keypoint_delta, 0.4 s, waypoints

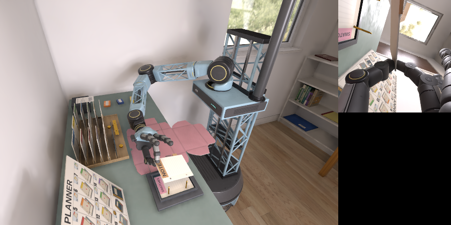R -37 570 513, 41 5 -91, 30 -95 8, 0, tips 0 -10 175, 30 97 176, 0 9 178, -30 98 175. Base. Camera 717, 2 55 84, 100 -3 0

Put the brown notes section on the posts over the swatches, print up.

R510532509486517498478507491t500519491i500500500m500471484r500501500
